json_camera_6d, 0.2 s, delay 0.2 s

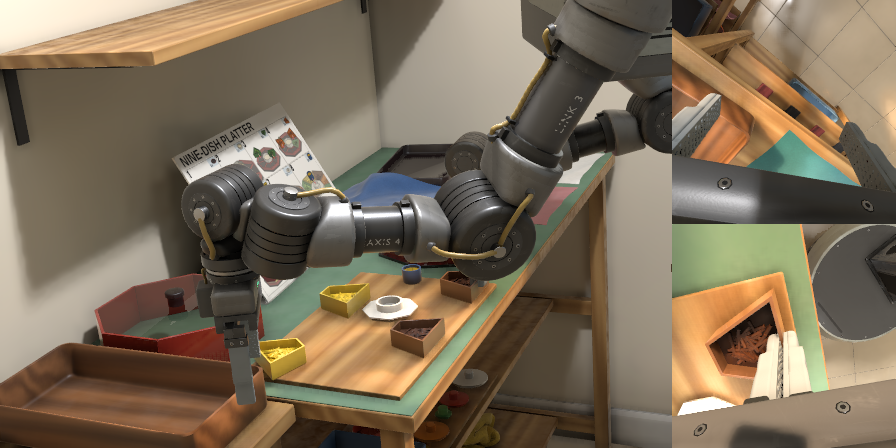R 237 90 1744, 10 94 31, 89 6 -45, 2. L -103 172 1235, 10 94 31, 2 31 -95, 110. Base. Camera 695, -10 -94 -31
{"right": {"position": [0.237, 0.090, 1.744], "rotation": [0.445, -0.324, 0.835, 0.890, 0.056, -0.453], "gripper": 0.002}, "left": {"position": [-0.103, 0.172, 1.235], "rotation": [0.995, -0.104, -0.011, 0.023, 0.312, -0.950], "gripper": 0.110}, "base": [0.000, 0.000, 0.000]}

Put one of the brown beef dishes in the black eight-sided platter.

{"right": {"position": [0.236, 0.078, 1.740], "rotation": [0.446, -0.324, 0.834, 0.890, 0.057, -0.453], "gripper": 0.000}, "left": {"position": [-0.103, 0.172, 1.235], "rotation": [0.995, -0.104, -0.010, 0.023, 0.312, -0.950], "gripper": 0.110}, "base": [0.000, 0.000, 0.000]}
